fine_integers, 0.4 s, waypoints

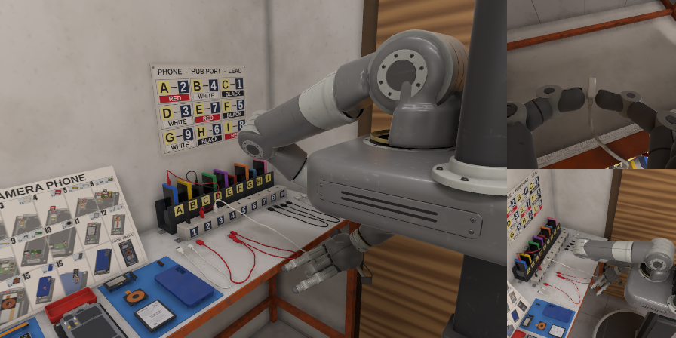R 351 -157 700, 65 26 -72, 0 94 34, 10, tips 0 -19 158, 30 122 160, 0 14 160, -30 125 157. Base. Camera -108 535 1267, 68 -68 -27, -72 -70 -4
35102,-15688,70011,1532,24085,4288,1031,0,-1928,15832,3034,12179,15965,0,1433,15984,-3034,12475,15674,0,0,0

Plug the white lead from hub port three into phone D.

35103,-15688,70011,1531,24085,4288,424,0,-1609,15724,3034,12371,15778,0,798,15761,-3034,12327,15822,-11,-1,-3
